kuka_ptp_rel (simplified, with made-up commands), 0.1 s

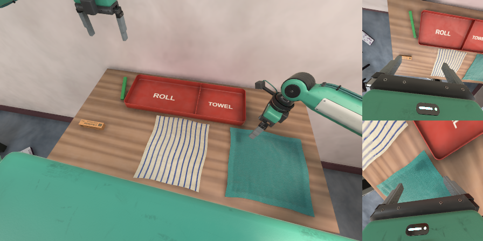R joints 66 45 -80 102 83 -80 -13, 549 -183 105, -9 21 -97, 92 -36 -16, 110. L joints 106 58 -95 91 -81 98 -146, 611 389 363, 0 0 -100, 0 -100 0, 110. Torso joints 673. Base. Head 14 55. Camera 126 18 672, 55 14 -83, 24 -97 0

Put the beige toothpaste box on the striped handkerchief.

R: PTP_REL {A1 1.65, A2 -2.56, A3 -2.23, A4 -1.07, A5 -1.03, A6 -0.17, A7 -1.64}
